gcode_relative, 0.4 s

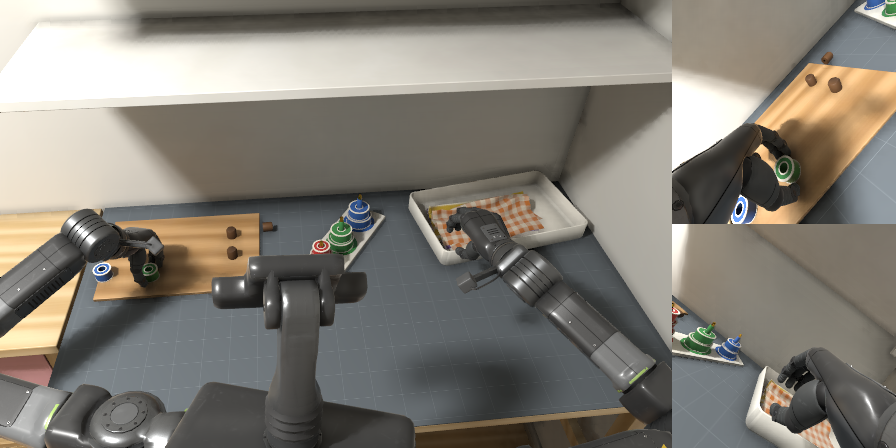R 626 -196 107, 54 30 -79, 69 38 61, 30, tips 15 24 124, 21 69 125, 4 69 125, -13 70 122, -28 72 109. L 497 413 24, 0 1 -100, -100 -3 0, 41, tips 15 -19 125, 24 -74 126, 7 -75 125, -9 -40 65, -21 -39 59. Base. Camera -198 -105 855, 73 14 -67, 19 -98 1

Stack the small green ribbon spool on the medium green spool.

T1 G91 G1 X0.0 Y0.0 Z0.0 A0.0 B0.0 C0.0 S30.2
T2 G91 G1 X0.0 Y0.0 Z0.0 A0.0 B0.0 C0.0 S26.1
T2 M100 (thumb) 0.1 -5.8 0.1
T2 M100 (index) 0.0 7.8 0.0
T2 M100 (middle) 0.0 6.5 0.0
